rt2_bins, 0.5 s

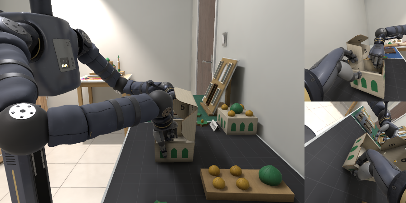R 487 -123 39, 13 4 -99, -6 100 4, 3, tips 13 32 124, 17 50 123, 3 51 123, -10 43 56, -22 42 51. L 526 37 123, 0 -77 -63, -60 51 -62, 38, tips 15 -20 124, 24 -73 125, 7 -74 125, -10 -40 66, -22 -39 59. Base. Camera 532 -797 378, -12 96 -24, 99 11 -2

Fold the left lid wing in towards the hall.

0 128 128 128 128 128 128 255 128 128 128 128 128 128 128 128 128 128 128 128 128 128 128 135 166 127 128 128 129 143 128 130 128 128 125 128 128 126 128 128 128 128 128 128 128 128 128 128
